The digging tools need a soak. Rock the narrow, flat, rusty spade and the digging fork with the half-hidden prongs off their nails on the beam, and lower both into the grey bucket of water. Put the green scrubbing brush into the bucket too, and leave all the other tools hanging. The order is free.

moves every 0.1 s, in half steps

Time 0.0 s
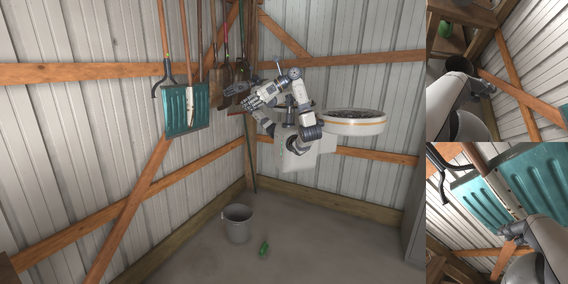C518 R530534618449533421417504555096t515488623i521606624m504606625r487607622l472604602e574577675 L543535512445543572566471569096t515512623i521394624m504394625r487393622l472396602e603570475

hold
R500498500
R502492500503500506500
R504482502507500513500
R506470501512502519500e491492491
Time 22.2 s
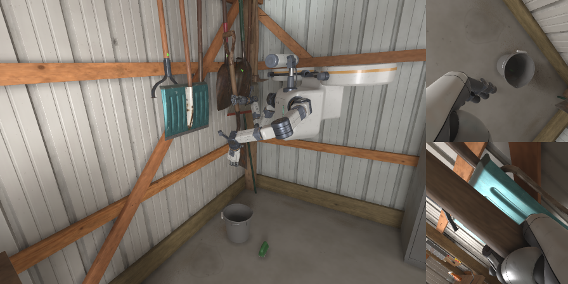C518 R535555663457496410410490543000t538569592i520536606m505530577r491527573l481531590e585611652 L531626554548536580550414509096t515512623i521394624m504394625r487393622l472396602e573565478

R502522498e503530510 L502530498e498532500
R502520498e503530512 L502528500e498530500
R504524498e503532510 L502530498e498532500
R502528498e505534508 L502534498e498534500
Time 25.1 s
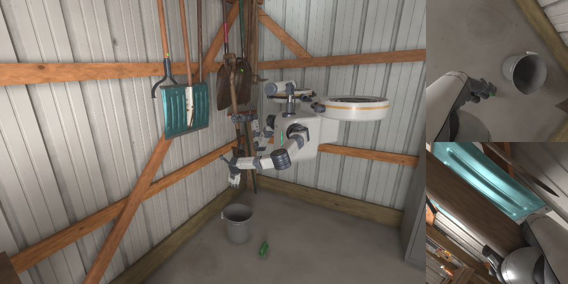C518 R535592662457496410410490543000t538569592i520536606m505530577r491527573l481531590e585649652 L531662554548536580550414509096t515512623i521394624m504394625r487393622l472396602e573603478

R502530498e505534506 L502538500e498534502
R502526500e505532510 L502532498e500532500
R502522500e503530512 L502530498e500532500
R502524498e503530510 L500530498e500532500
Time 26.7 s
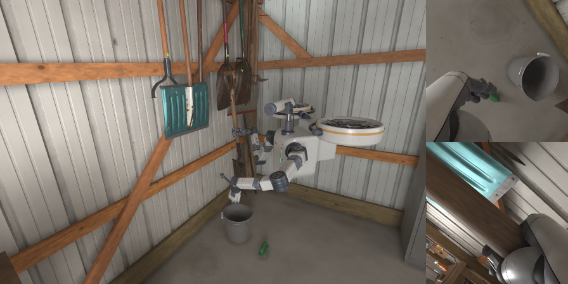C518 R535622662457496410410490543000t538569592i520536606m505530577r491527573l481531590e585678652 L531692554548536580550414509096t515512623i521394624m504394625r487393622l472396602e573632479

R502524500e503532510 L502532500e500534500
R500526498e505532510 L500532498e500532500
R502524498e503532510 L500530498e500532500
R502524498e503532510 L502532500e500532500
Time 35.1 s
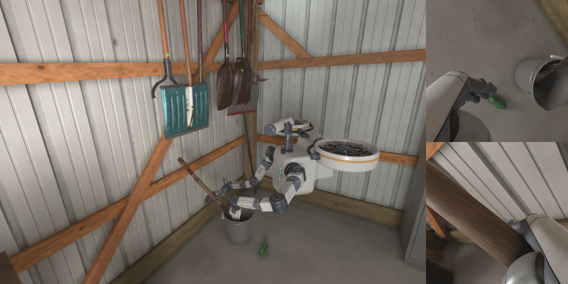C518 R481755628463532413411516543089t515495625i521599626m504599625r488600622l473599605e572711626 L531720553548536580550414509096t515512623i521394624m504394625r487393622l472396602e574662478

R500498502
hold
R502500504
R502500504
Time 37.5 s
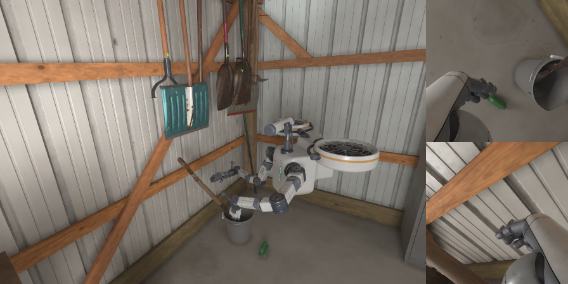C518 R494721658445523420419506558089t515495625i521599626m504599625r488600622l473599605e581715630 L531720553548536580550414509096t515512623i521394624m504394625r487393622l472396602e574662478

R520402542497518514500
R520404542497518514500
R521402544497518514500e487494507
R520402542497516514500e481492510
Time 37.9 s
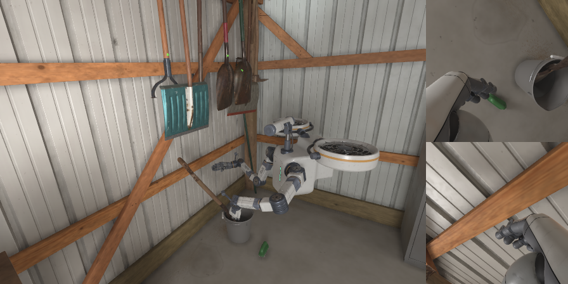C518 R498699669432515428427499569089t515495625i521599626m504599625r488600622l473599605e580714631 L531720553548536580550414509096t515512623i521394624m504394625r487393622l472396602e574662478

R518406540497516514500
R520404540498518516500
R518402536497518514500
R515402529497518512500
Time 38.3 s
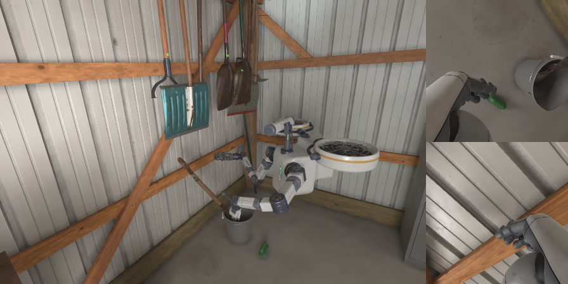C518 R501678678422506438438493578089t515495625i521599626m504599625r488600622l473599605e576712635 L531720553548536580550414509096t515512623i521394624m504394625r487393622l472396602e574662478

R510398517499520510500
R504394504501522510500e463478508
R502392496501522508500e454474507
R501396492501522506500e455468511
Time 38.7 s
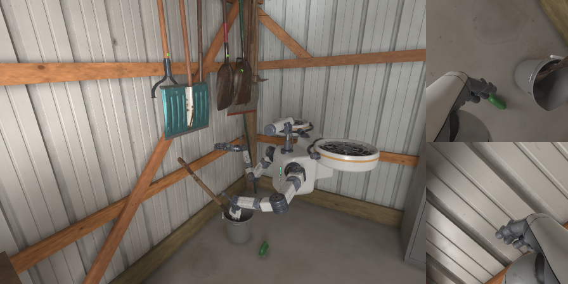C518 R502655680413501451451489587089t515495625i521599626m504599625r488600622l473599605e568707637 L531720553548536580550414509096t515512623i521394624m504394625r487393622l472396602e574662478

R501392490501522506500
R499394490501522506500
R499392490501524506500
R499394490501524506500
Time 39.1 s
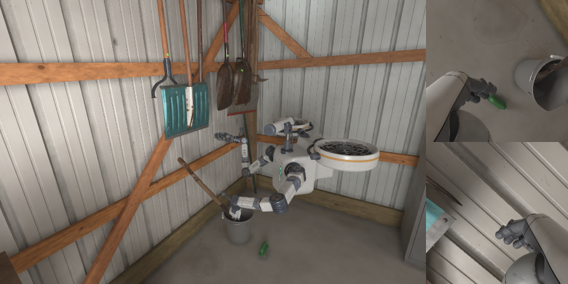C518 R502631679405498468468487594089t515495625i521599626m504599625r488600622l473599605e557698642 L531720553548536580550414509096t515512623i521394624m504394625r487393622l472396602e574662478

R499394492501522506500
R499396492501522506500
R499396492503522506500
R499396492503524506500
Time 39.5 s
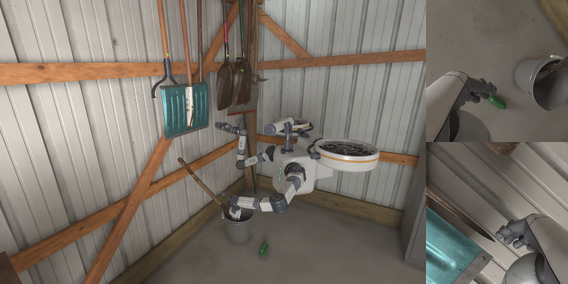C518 R501607678401494485486485598089t515495625i521599626m504599625r488600622l473599605e547681647 L531720553548536580550414509096t515512623i521394624m504394625r487393622l472396602e574662478

R499396492501524506500
R497394490501522506500
R497394490501522506500
R499398492501522506500
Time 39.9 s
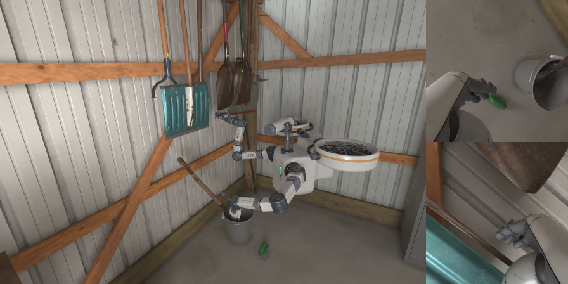C518 R501584677400490502504484599089t515495625i521599626m504599625r488600622l473599605e540661647 L531720553548536580550414509096t515512623i521394624m504394625r487393622l472396602e574662478

R499410492503520506500e489422491
R499428494503516506500e495438494 Le500502500
R500460498500508504500
R500486498
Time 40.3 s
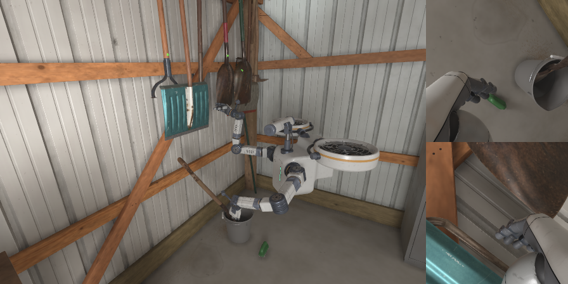C518 R501568676402487514516484597089t515495625i521599626m504599625r488600622l473599605e539647646 L531720553548536580550414509096t515512623i521394624m504394625r487393622l472396602e574662478

hold
hold
hold
hold
R500498500 L500498500
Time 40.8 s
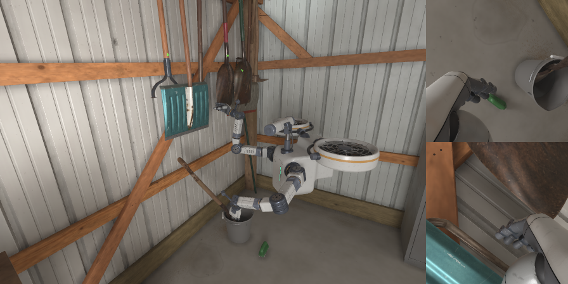C518 R501568676402487514516484597089t515495625i521599626m504599625r488600622l473599605e539647646 L531720553548536580550414509096t515512623i521394624m504394625r487393622l472396602e574662478

R500492500e500494500 L500492500e498488500
R500484500e500484500 L500482500e498480500
R500476500e500476500 L500474500e498472502
R500468500e500468500 L500468500e498466502
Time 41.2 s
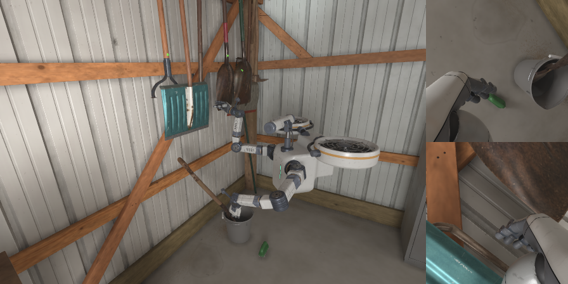C518 R501563676402487514516484597089t515495625i521599626m504599625r488600622l473599605e539644646 L531715553548536580550414509096t515512623i521394624m504394625r487393622l472396602e574658478

R500460500e500460500 L500460500e498460500
R500454500e500454498 L500454500e500462498
R500456500e500456498 L500456500e500464500
R500460500e500460500 L500460500e500462500
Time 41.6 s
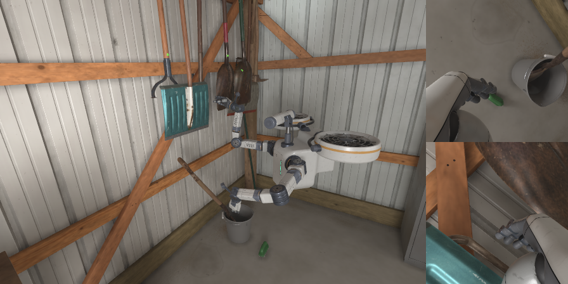C518 R501554676402487514516484597089t515495625i521599626m504599625r488600622l473599605e539634645 L531706553548536580550414509096t515512623i521394624m504394625r487393622l472396602e574650478

R500464500e500464502 L500464502e498462502
R500460500e500460500 L500460502e498460502
R500456500e500456500 L500456500e500458500
R500456500e500458500 L500456498e500456500
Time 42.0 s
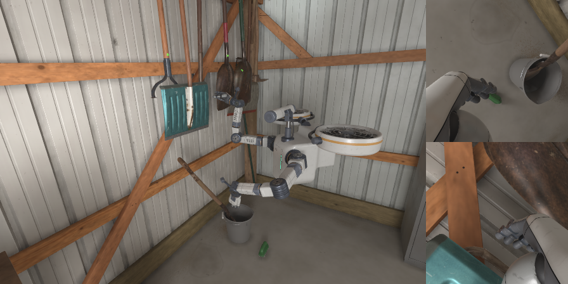C518 R501544676402487514516484597089t515495625i521599626m504599625r488600622l473599605e539625645 L531697554548536580550414509096t515512623i521394624m504394625r487393622l472396602e574641478

R500458500e500460500 L500458500e500458500
R500462500e500462500 L500460500e500460500
R500460500e500460500 L500460500e500460500
R500460500e500460500 L500460500e500460500
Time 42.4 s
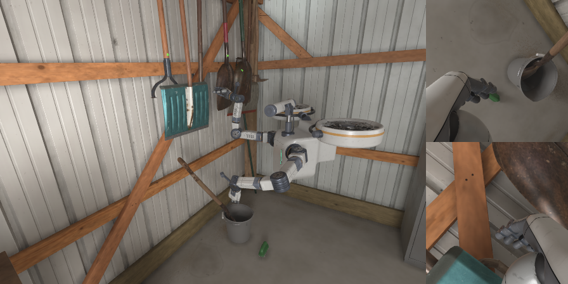C518 R501535676402487514516484597089t515495625i521599626m504599625r488600622l473599605e539616645 L531688553548536580550414509096t515512623i521394624m504394625r487393622l472396602e574631478

R500460500e500460500 L500462500e500460500
R500460500e500460500 L500460500e500460500
R500460500e500460500 L500458500e500460500
R500462500e500464500 L500462500e500462500
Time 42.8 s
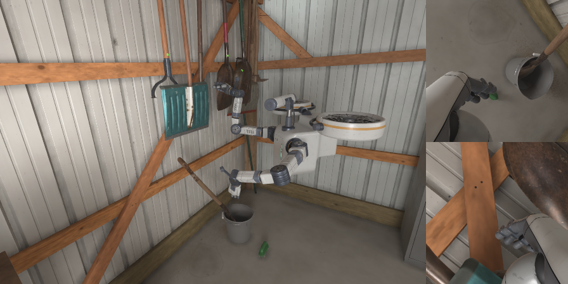C518 R501527676402487514516484597089t515495625i521599626m504599625r488600622l473599605e539607645 L531679553548536580550414509096t515512623i521394624m504394625r487393622l472396602e574623478

R500464500e500464500 L500464500e500462500
R500462500e500462500 L500462500e500462500
R500462500e500462500 L500462500e500462500
R500462500e500462500 L500462500e500462500
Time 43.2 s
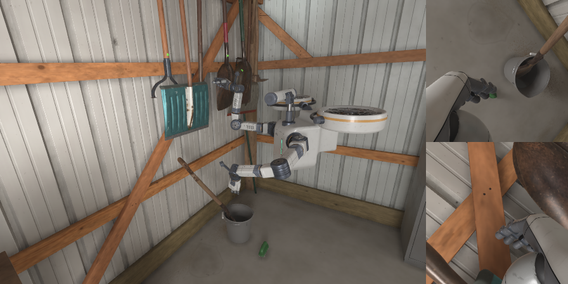C518 R501518676402487514516484597089t515495625i521599626m504599625r488600622l473599605e539599645 L531671553548536580550414509096t515512623i521394624m504394625r487393622l472396602e574614478

R500462500e500462500 L500462500e500462500
R500460500e500462500 L500460500e500462500
R500464500e500464500 L500464500e500464500
R500466500e500466500 L500466500e500464502
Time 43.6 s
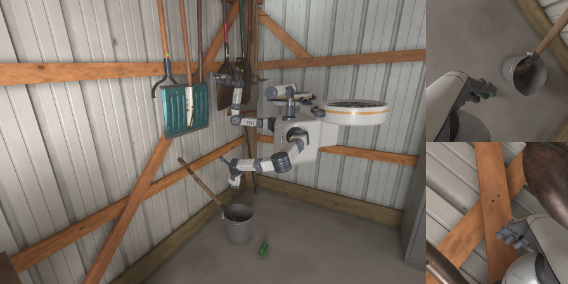C518 R501510676402487514516484597089t515495625i521599626m504599625r488600622l473599605e539590645 L531662553548536580550414509096t515512623i521394624m504394625r487393622l472396602e574606478

R500462500e500462500 L500462500e500460502
R500458500e500458500 L500458500e500456500
R500460500e500460502 L500460500e498458500
R500466500e500468502 L500466500e498464502
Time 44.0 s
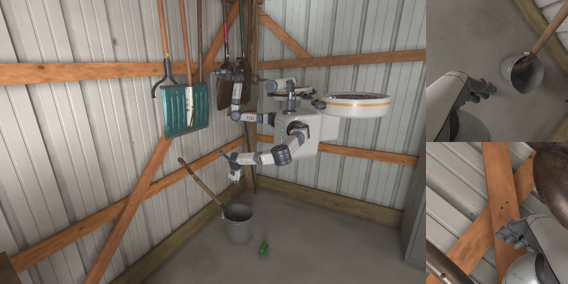C518 R501501676402487514516484597089t515495625i521599626m504599625r488600622l473599605e539582645 L531654553548536580550414509096t515512623i521394624m504394625r487393622l472396602e574597478

R500476500e500476502 L500476500e498470502
R500486500e500486502 L500486500e498482502
R500494500 L500494500
R500496500
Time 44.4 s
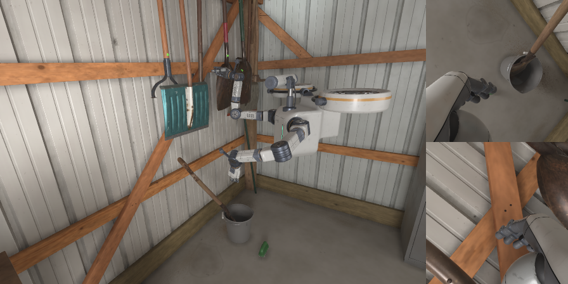C518 R501499676402487514516484597089t515495625i521599626m504599625r488600622l473599605e539578646 L531651554548536580550414509096t515512623i521394624m504394625r487393622l472396602e573592478

hold
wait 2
R500498500 L500496500
R500492500e500492500 L500492500e500492500
R500484500e500484500 L500484500e498482502
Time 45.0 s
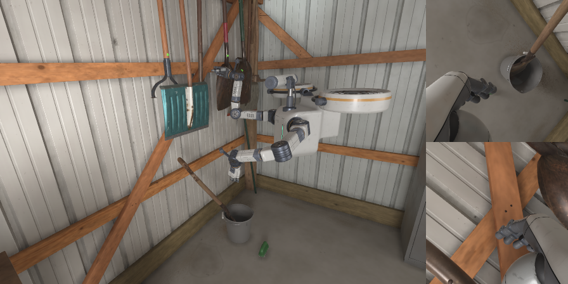C518 R501498676402487514516484597089t515495625i521599626m504599625r488600622l473599605e539577646 L531650553548536580550414509096t515512623i521394624m504394625r487393622l472396602e574592478

R500476500e500476500 L500476500e498474502
R500468500e500468500 L500468500e500468500
R500460500e500460500 L500460500e500462500
R500452500e500452498 L500452500e500456500
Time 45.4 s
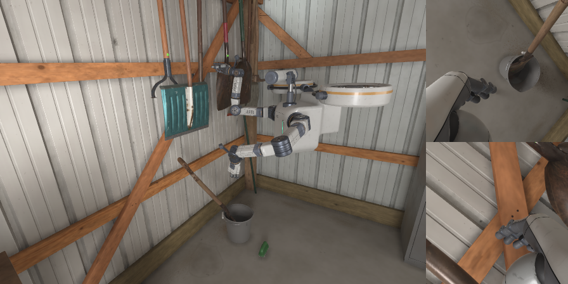C518 R501491676402487514516484597089t515495625i521599626m504599625r488600622l473599605e539570646 L531643553548536580550414509096t515512623i521394624m504394625r487393622l472396602e574585478

R500446500e500446498 L500446500e500452500
R500446500e500446498 L500446500e500450498
R500456500e500456500 L500456500e500458500
R500458500e500458500 L500458500e500460500
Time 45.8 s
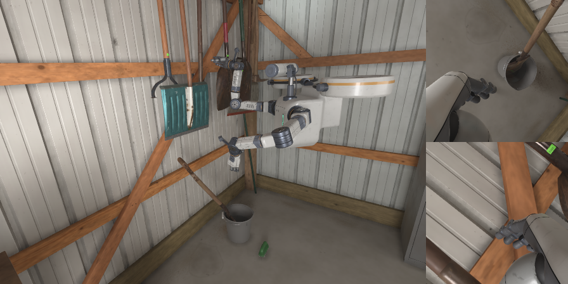C518 R501480676402487514516484597089t515495625i521599626m504599625r488600622l473599605e539559645 L531632553548536580550414509096t515512623i521394624m504394625r487393622l472396602e574574478

R500460500e500462500 L500460500e500460500
R500462500e500464500 L500462500e500460500
R500462500e500462500 L500462500e500462500
R500462500e500462500 L500462500e500462500
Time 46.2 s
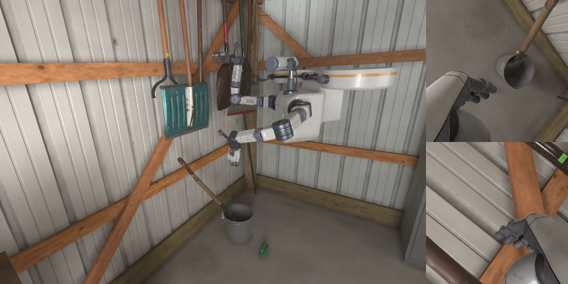C518 R501471676402487514516484597089t515495625i521599626m504599625r488600622l473599605e539550645 L531623553548536580550414509096t515512623i521394624m504394625r487393622l472396602e574566478

R500462500e500462500 L500462502e500462500
R500462500e500462500 L500462500e500462500
R500462500e500464500 L500462500e500462500
R500462500e500462500 L500462500e500462500
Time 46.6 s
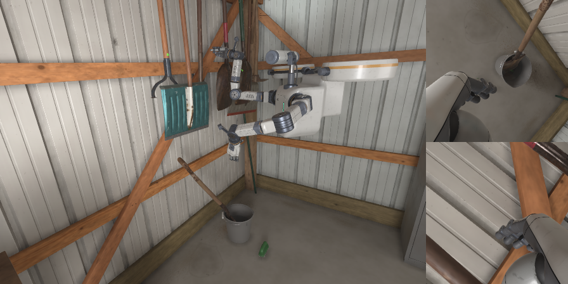C518 R501462676402487514516484597089t515495625i521599626m504599625r488600622l473599605e539542645 L531615553548536580550414509096t515512623i521394624m504394625r487393622l472396602e574557478

R500464500e500464500 L500464500e500464500
R500466500e500468500 L500466500e500466500
R500466500e500466500 L500466500e500466500
R500464500e500466500 L500466500e500466500
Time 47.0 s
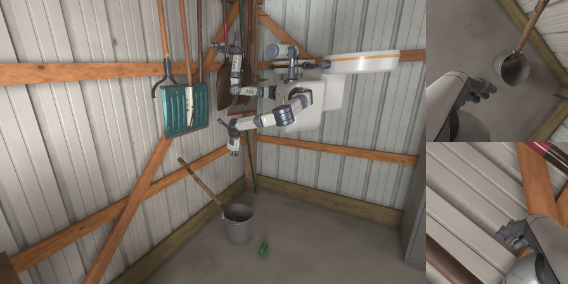C518 R501455676402487514516484597089t515495625i521599626m504599625r488600622l473599605e539534645 L531607553548536580550414509096t515512623i521394624m504394625r487393622l472396602e574549478

R500464500e500464500 L500464500e500464500
R500466500e500466500 L500466500e500464500
R500466500e500466500 L500466500e500464500
R500466500e500466500 L500464500e500466500
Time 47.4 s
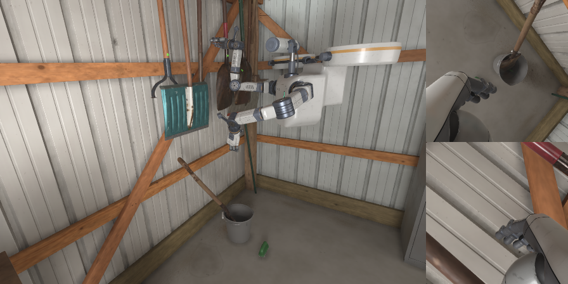C518 R501447676402487514516484597089t515495625i521599626m504599625r488600622l473599605e539526645 L531599553548536580550414509096t515512623i521394624m504394625r487393622l472396602e574542478

R500466500e500466500 L500466500e500466500
R500466500e500468500 L502468500e500468500
R500466500e500468500 L500466500e500468500
R500468500e500470500 L500468500e500468500
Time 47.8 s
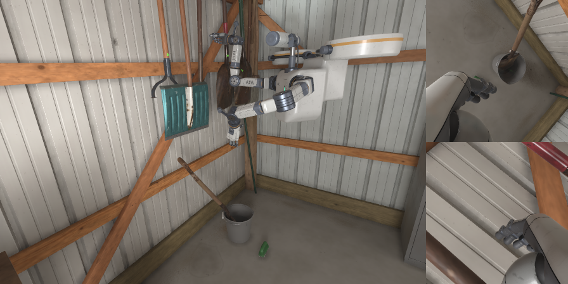C518 R501439676402487514516484597089t515495625i521599626m504599625r488600622l473599605e539519645 L531592553548536580550414509096t515512623i521394624m504394625r487393622l472396602e574534478

R500468500e500468500 L500468500e500468502
R500466500e500466500 L500466500e500464502
R500466500e500466502 L500466500e498460502
R500472500e500472502 L500472500e498464502
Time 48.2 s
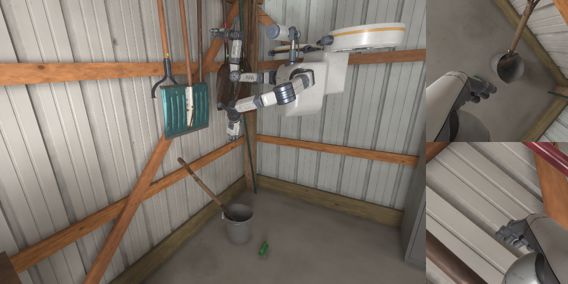C518 R501432676402487514516484597089t515495625i521599626m504599625r488600622l473599605e539511646 L531584553548536580550414509096t515512623i521394624m504394625r487393622l472396602e574526478

R500482500e500482502 L500480500e498478502
R500488500 L500488500e500488500
hold
hold
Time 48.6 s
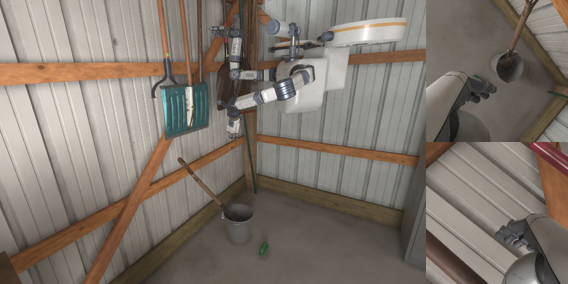C518 R501429676402487514516484597089t515495625i521599626m504599625r488600622l473599605e539509646 L531582554548536580550414509096t515512623i521394624m504394625r487393622l472396602e573523478

hold
R474494501t500504500i500497500m500495501r500495500l500496502
R446488502i500496500
R428486503502500502500m500495500r500495500l500496502
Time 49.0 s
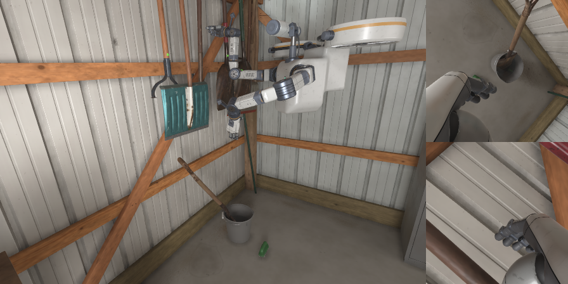C518 R493428676402487514516483597081t515498625i521595626m504595626r488595622l473595607e538508645 L531581554548536580550414509096t515512623i521394624m504394625r487393622l472396602e574523478

R422486504t500503500i500497500m500496500r500496500
R426488508502498502500t500499500i500501500m500501500
R433490509t500508501i500497500m500499500
R439490508t500502500
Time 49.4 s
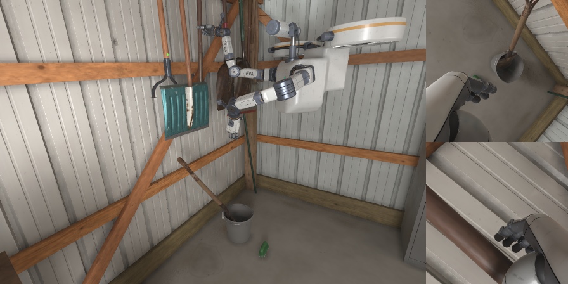C518 R477425678402486512515482597076t515502625i521593626m504593626r488592622l473594607e538504642 L531581554548536580550414509096t515512623i521394624m504394625r487393622l472396602e574523478

R444492508t500507500m500497499
R452492507t500516500i500493501m500494500
R460494506t500501500i500499500m500499500
R470496505t500494499i500501499m500501500
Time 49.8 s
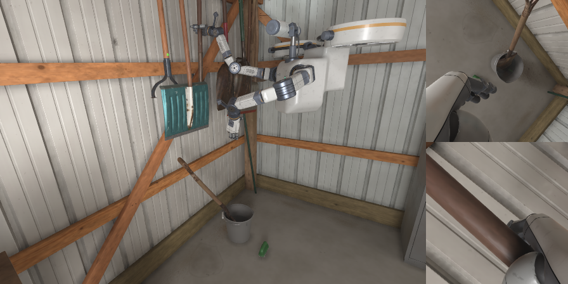C518 R466424679402486512515482597064t515510625i521589626m504590625r488592622l473594607e538498640 L531581553548536580550414509096t515512623i521394624m504394625r487393622l472396602e574523478

R480496504i500504499
R490498501
hold
hold
Rt510498500i500492500m500493500r500492500l499496501
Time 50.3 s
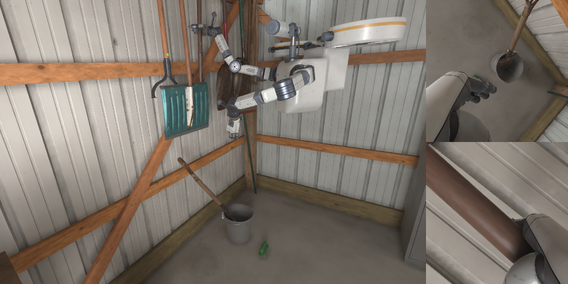C518 R465424679402486513515482597074t515502624i521592625m504591625r488592622l473594607e539496640 L531581553548536580550414509096t515512623i521394624m504394625r487393622l472396602e574523478

Rt515498500i500485500m499490501r499486500l495495502
Rt515499500i503493502m498493503r496489501l497486504
Rt513500499i502485499m500486497r498486498l498486503
Rt512500498i502485498m501486497r500486497l499486502
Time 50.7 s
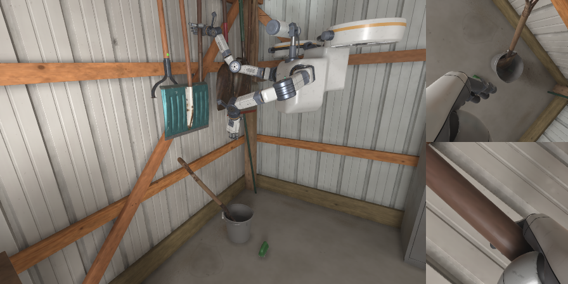C518 R465424679402486513515482597060t534500624i523575626m504577625r485575621l469579612e539496640 L531581554548536580550414509096t515512623i521394624m504394625r487393622l472396602e574523478

Rt512500498i500485498m501486497r502486497l500486501
Ri499486496m501487495r502487496l502487500
Ri499486496m501487495r502487495l504488499
Ri498487495m500487494r501488494l505488498
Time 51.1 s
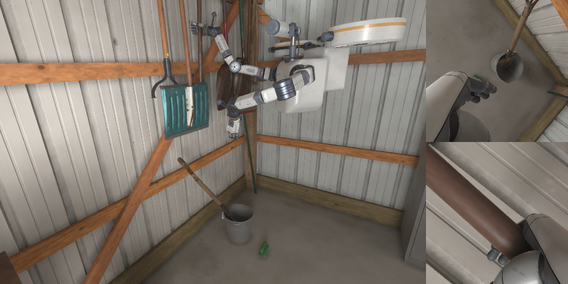C518 R465424679402486513515482597042t544500622i523556621m505560619r488557615l471563611e539496640 L531581554548536580550414509096t515512623i521394624m504394625r487393622l472396602e574523478

Ri498487494m500488493r501488494l505488497
Ri498488493m500489492r501489493l505489497
Ri499488493m500489492r502489493l504489496
Rt505511499i499494500m500491496r502491495l500498498
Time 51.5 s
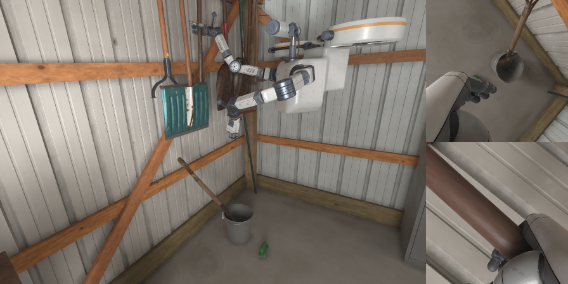C518 R465424679402486513515482597027t544501622i520541613m505545610r489543607l476548607e539496640 L531581554548536580550414509096t515512623i521394624m504394625r487393622l472396602e574523478

Rt504526499i500498501m500491491r502491491l503492496
Rt501525500i500499500m500491490r501491491l505490494
Rt497533494i500500499m501491490r501492491l505490494
Rt495534489i500496496m501493490r501493490l504491493
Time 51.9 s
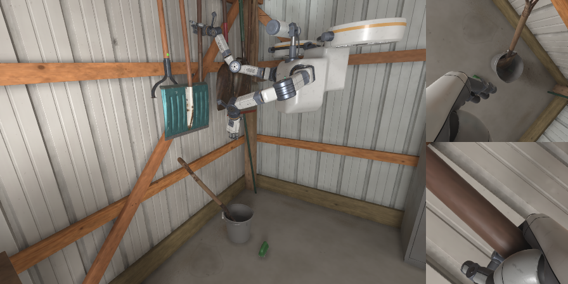C518 R465424679402486513515482597000t546535619i520539614m505534599r491533597l479538601e539496640 L531581553548536580550414509096t515512623i521394624m504394625r487393622l472396602e574523478

Rt495533486i499494495m500493490r501493490l504492493
Rt495528484i500495495m500494490r501494490l504493493
Rt496522485i499496494m500496490r500495490l504496494
Rt496518486i498497495r500496491l503498496
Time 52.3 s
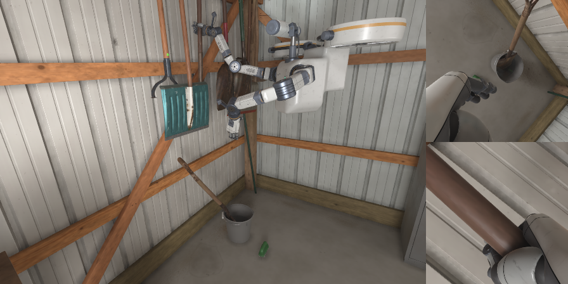C518 R465423679402486513515482597000t540569602i519534607m506527586r492526584l482530592e539496640 L531581553548536580550414509096t515512623i521394624m504394625r487393622l472396602e574523478

Rt495516487i498497494m500500494r500498492l503499496
Rt495515485i498495493m500501495r500499494l502499496
Rt495516481i498494493m500501496r500500495
Rt494516475m500502496r500501495l502500497
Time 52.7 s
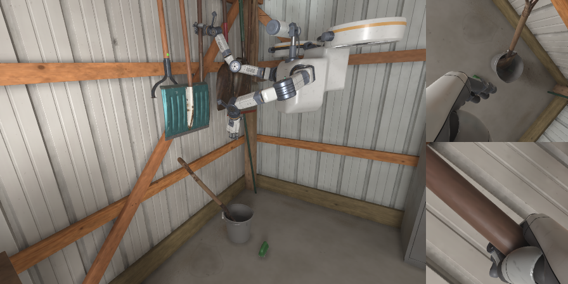C518 R465423679402486513515483597000t537575595i519535605m506528580r492525577l482528588e539495639 L531581554548536580550414509096t515512623i521394624m504394625r487393622l472396602e574523478

R496500498t494515472m500502496r500501496l502500497
R496498498m500502496r500501496
R496496500
R496492500
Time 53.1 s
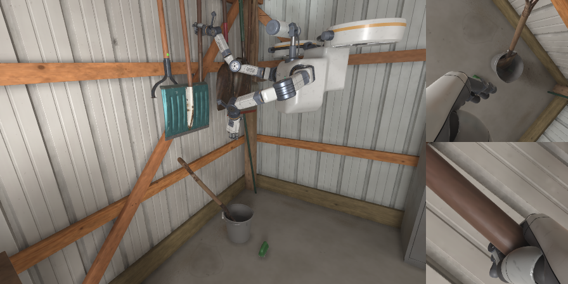C518 R464423679402486513515483597000t535576592i519534604m506531576r492526573l483528585e539495639 L531581554548536580550414509096t515512623i521394624m504394625r487393622l472396602e574523478

R496488500504500502500
R494484499504498502500
R496480496
R499474492504498500500
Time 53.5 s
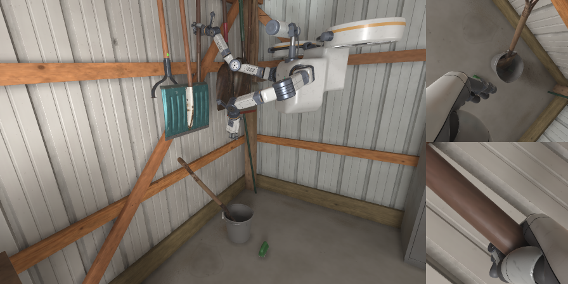C518 R462422680402484513515482597000t535576591i519534604m506531575r492526573l483528585e539493639 L530581554548536580550414509096t515512623i521394624m504394625r487393622l472396602e574523478

R505466489
R511462487506502499500
R514458484506504501500
R519464486506506501500
